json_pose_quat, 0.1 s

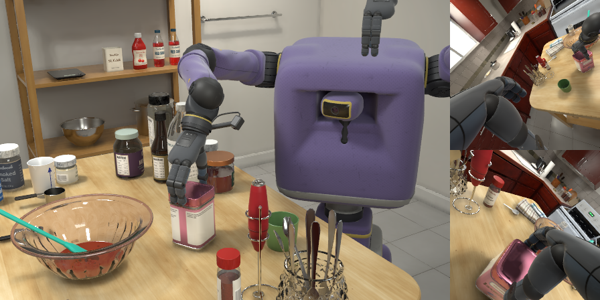R 720 -269 121, -3 1 -100, 97 -25 -3, 76, tips 17 -3 106, 26 88 107, 7 88 107. L 471 61 384, 0 0 -100, -100 0 0, 83, tips 17 11 104, 26 -92 107, 7 -92 107. Camera 1648 89 552, -90 -28 -33, -29 96 -2
{"right": {"position": [0.720, -0.269, 0.121], "rotation": [0.012, -0.791, -0.612, 0.010], "gripper": 0.076, "thumb": [0.017, -0.003, 0.106], "index": [0.026, 0.088, 0.107], "middle": [0.007, 0.088, 0.107]}, "left": {"position": [0.471, 0.061, 0.384], "rotation": [0.001, 0.708, -0.706, -0.001], "gripper": 0.083, "thumb": [0.017, 0.011, 0.104], "index": [0.026, -0.092, 0.107], "middle": [0.007, -0.092, 0.107]}}

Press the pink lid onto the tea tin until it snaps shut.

{"right": {"position": [0.720, -0.269, 0.117], "gripper": 0.061, "thumb": [0.018, 0.031, 0.105], "index": [0.026, 0.063, 0.107], "middle": [0.007, 0.074, 0.108]}, "left": {"position": [0.471, 0.062, 0.384]}}
